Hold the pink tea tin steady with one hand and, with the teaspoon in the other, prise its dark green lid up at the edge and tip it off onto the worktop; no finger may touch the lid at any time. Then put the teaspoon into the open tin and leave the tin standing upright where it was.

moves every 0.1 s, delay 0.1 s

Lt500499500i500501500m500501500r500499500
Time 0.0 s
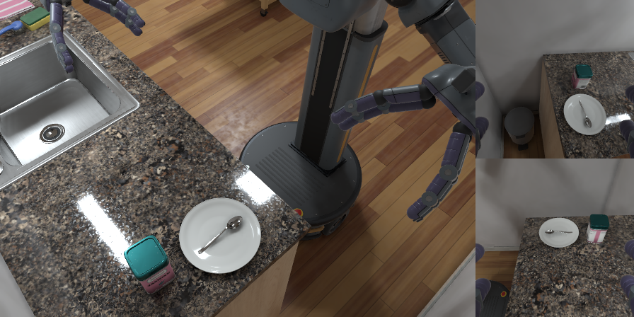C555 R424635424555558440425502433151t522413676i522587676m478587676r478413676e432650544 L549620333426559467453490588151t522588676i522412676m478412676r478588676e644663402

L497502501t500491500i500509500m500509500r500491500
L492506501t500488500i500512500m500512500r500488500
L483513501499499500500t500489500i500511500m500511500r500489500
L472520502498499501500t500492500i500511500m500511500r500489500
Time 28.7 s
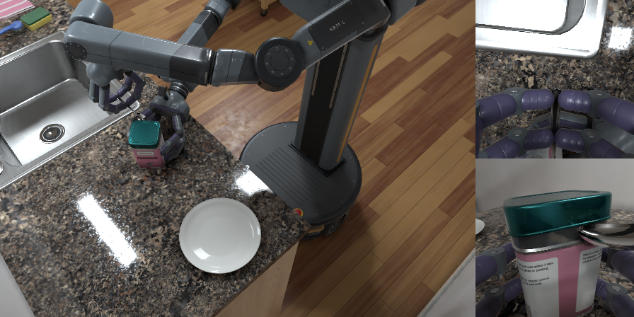C555 R435715413465522409407500536070t522453676i522542675m478545675r478455676e490698574 L415699441500600500570500571003t522512655i522490656m478490656r478510656e517646416

L502490495
L503491492
L504492489
L503494487
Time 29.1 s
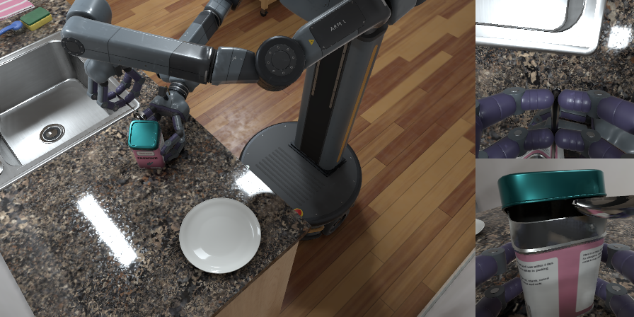C555 R435715413465522409407500536070t522453676i522542675m478545675r478455676e490698574 L415695439500600500570500571003t522512655i522489656m478490656r478510656e518644414

L502495487
L501497487
L501499486
L501499487
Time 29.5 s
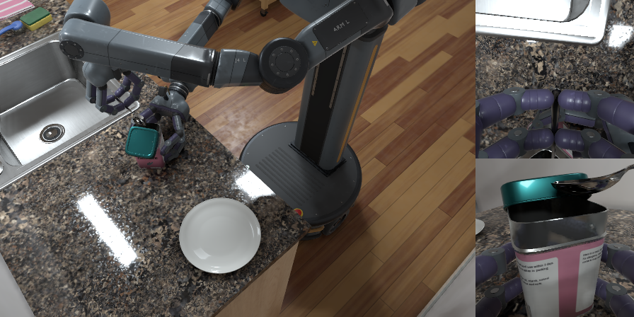C555 R435715413465522409407500536070t522453676i522542675m478545675r478455676e490698574 L416693434500600500570500571003t522512655i522489656m478490656r478510656e519643412

L500499490
L500500495
hold
hold
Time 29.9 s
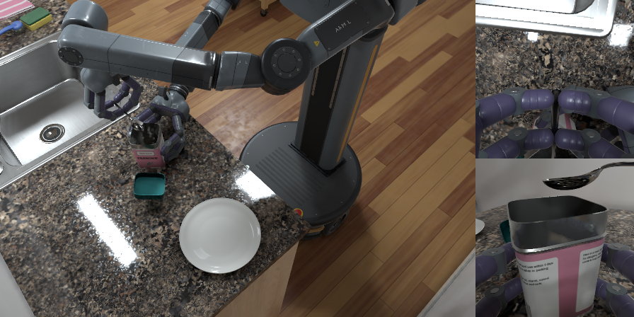C555 R435715413465522409407500536070t522453676i522542675m478545675r478455676e490698574 L416692429500600500570499571003t522512655i522489656m478490656r478510656e520642410

L500499500
hold
hold
Rt500516497i500476495m500476496r500525495 L500498499501499501500t500493496i500513492m500511493r500488491
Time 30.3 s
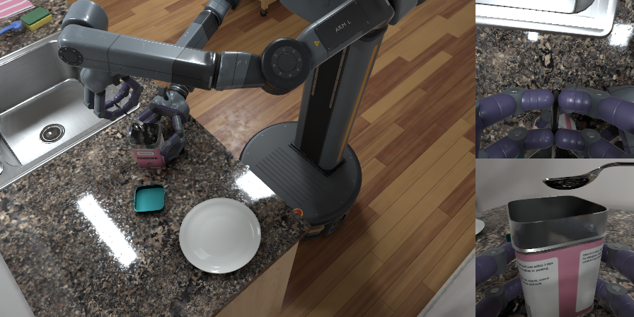C555 R435715413465522409407500536070t522453676i522542675m478545675r478455676e490698574 L416692429500600500570500571003t522512655i522489656m478490656r478510656e520642410

Rt500501500i500499500m500499500r500501500 L500496498502498503500t500494497i500512493m500510494r500489492
Rt500499500i500501500m500501500r500499500 L499494496504495507500i500511494m500509494r500490493
Rt500498500i500502500m500503500r500498500 L499491494507493509500r500491493
Rt500497500i500503500m500503500r500497500 L499489493509492511500t500495498i500510494m500508495r500491494e518518486
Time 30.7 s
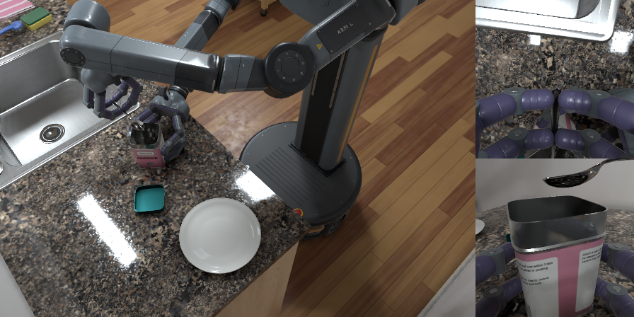C555 R435715413465522409407500536074t522451676i522544676m478547676r478453676e490698574 L416691428495600503568501574003t522512655i522490656m478490656r478510656e522644407

R500500500t500493500i500511500m500508500r500492500 L498487493509492512500
R500499505t500485500i500520500m500515500r500483500 L499488493509491513500m500507496r500492494
R501497512t500479500i500525500m500522500r500478500 L499488493508491513500i500509495
R502496524t500485500i500518500 L501490492508491513500t500496498
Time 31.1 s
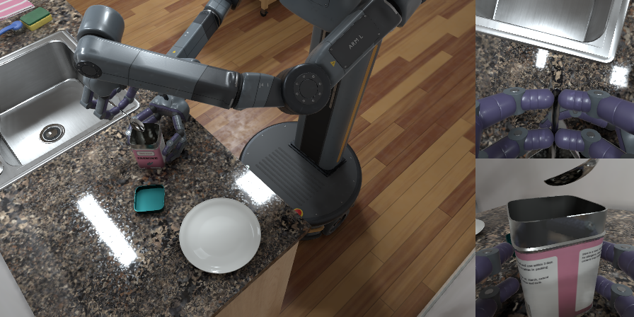C555 R435715413465522409407500536093t522443676i522555676m478555676r478445676e490697575 L414685425476596515557501582003t522512656i522490656m478490656r478510656e531652401

R502494534 L502490492508491513500
R507489539502501500500 L504491492507491514500
R512483540504503499500m500501500 L504492492507491514500
R518478539505504498500 L506493491506491514500e530525496
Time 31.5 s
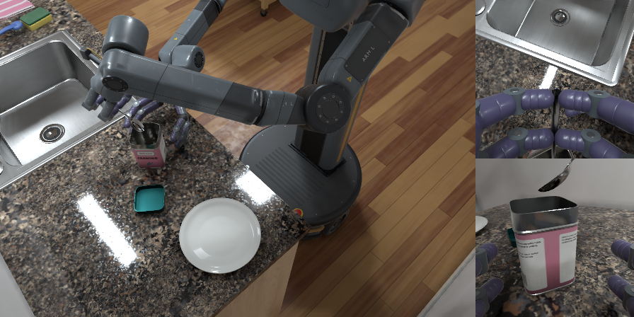C555 R436712427465523409407500536125t522428676i522572676m478572676r478428676e492692588 L414681422455587521545502589003t522512656i522490656m478490656r478510656e542661396

R520475536507504497500 L508494490506491514500
R519477533507504497500 L508497491505490514500
R516480529506504498500 L508499492505491515500
R511486520505503498500 L508501493504491515500
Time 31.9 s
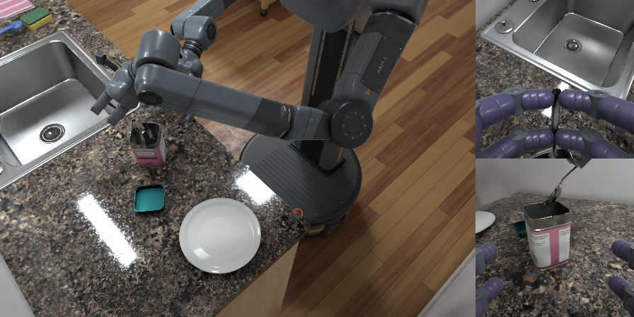C555 R445703443461532414409500541125t522428676i522572676m478572676r478428676e511689598 L416678418435574520531501595003t522512656i522490656m478490656r478510656e556671394

R507491512503502499500 L510502493504491515500
R503496505 L511504494503492516500
L512506494502492516500
L513510495503492516500e539523517
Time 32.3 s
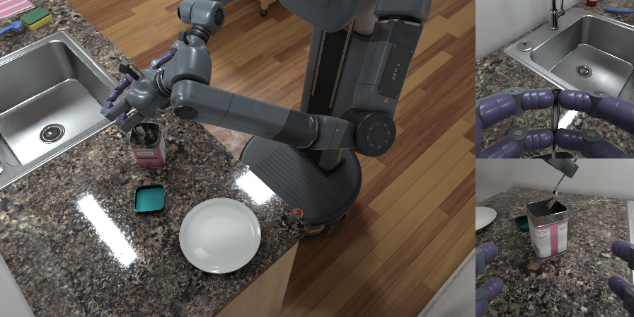C555 R448699449459537416410500544125t522428676i522572676m478572676r478428676e519687600 L420678415418555514518501598003t522512656i522490656m478490656r478510656e572680396

L514514495502492516500
L515519497501493515500
L514521498501495514500
L511518499501497510500
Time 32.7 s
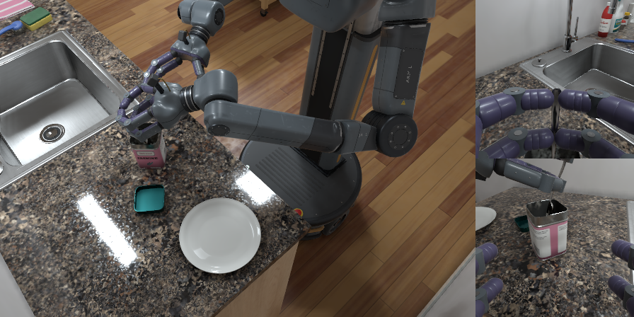C555 R448699449459537416410500544125t522428676i522572676m478572676r478428676e519687600 L426683412406535506506501600003t522512656i522490656m478490656r478510656e589689403

L507512499500498506500
L503506500500499503500
L501503500500499501500
R500500501 L500500500
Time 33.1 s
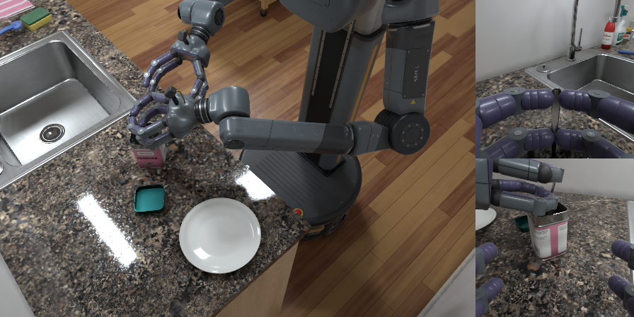C555 R448699449459537416410500544125t522428676i522572676m478572676r478428676e519687600 L429688412403525503503500600003t522512656i522490656m478490656r478510656e597691406

hold
Lm500495503r500505503
Lm500496502r500504502
Lm500495503r500505503
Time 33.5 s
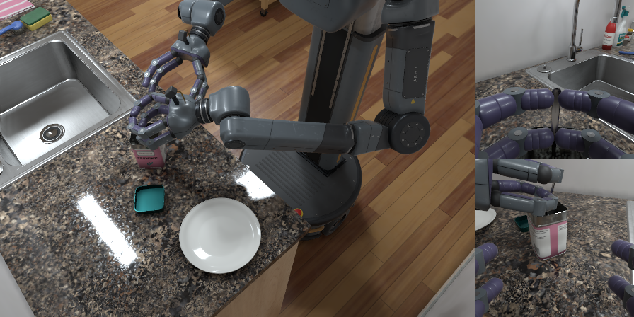C555 R448699449459537416410500544125t522428676i522572676m478572676r478428676e519687600 L429688412403524502502500600003t522512656i522490656m478490656r478510656e597692407

Lm500495502r500505502
Lt500495497m500495502r500505502
Lm500495502r500505502
Li500507496m500495502r500505502
